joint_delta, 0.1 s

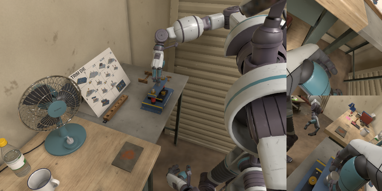R joints 55 86 -57 115 119 -63 -71, 456 -391 1027, -1 2 -100, 4 100 2, 18, tips 20 39 152, 33 78 154, 9 77 154. L joints -16 49 -38 127 35 -23 78, 221 25 778, -20 -90 -39, -87 -2 49, 40, tips 21 -27 153, 30 -88 155, 6 -88 154. Torso joints 551. Base. Camera 211 596 1695, 26 -74 -62, -95 -31 -4

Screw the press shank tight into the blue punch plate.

R466571488570438695713485t503515496i499494498m500493498 L500500500500499499500500t499500500 B500500500
